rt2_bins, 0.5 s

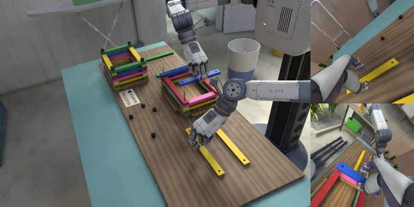R 490 -23 176, 0 0 -100, 10 100 0, 19, tips 15 30 124, 24 64 125, 6 64 125, -10 42 56, -22 42 51. L 620 185 65, 0 0 -100, -100 10 0, 36, tips 14 -21 124, 24 -72 125, 6 -72 125, -10 -40 66, -22 -40 60. Base. Camera 999 694 756, -31 -72 -63, -88 46 -10

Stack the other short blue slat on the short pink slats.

0 129 136 121 128 128 128 244 128 128 128 128 128 128 128 128 128 128 128 128 128 128 128 128 128 128 128 128 128 158 128 128 128 128 128 128 128 128 128 128 128 128 128 128 128 128 128 128
